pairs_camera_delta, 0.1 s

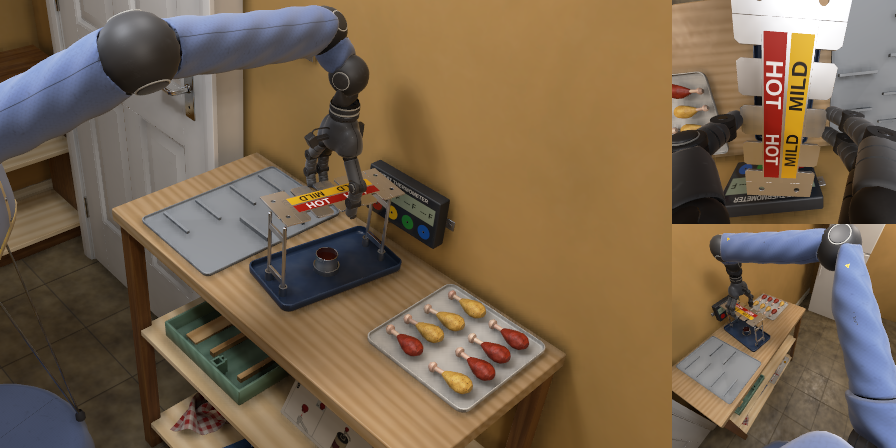R -4 -66 1637, -11 82 57, -54 -53 65, 106, tips 0 -65 177, 15 63 178, -15 63 178. Base. Camera 1103, 6 -81 -58

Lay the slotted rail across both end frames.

position x=-1 y=+2 z=+3 rotation rx=+0.0 ry=+0.0 rz=+0.0 grip=-15 thumb thumb_x=+0 thumb_y=+28 thumb_z=-1 index index_x=+0 index_y=-21 index_z=+0 middle middle_x=+0 middle_y=-21 middle_z=+0
